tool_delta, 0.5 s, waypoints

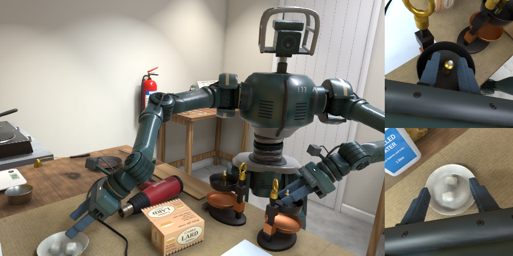R -271 414 610, -73 66 -20, -27 0 96, 66. L 272 370 705, -78 63 3, 7 3 100, 30. Base. Camera 1394, 1 25 97, 100 -5 0

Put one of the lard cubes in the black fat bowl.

R468489542500487500493 L500500500500500500500 B500500500
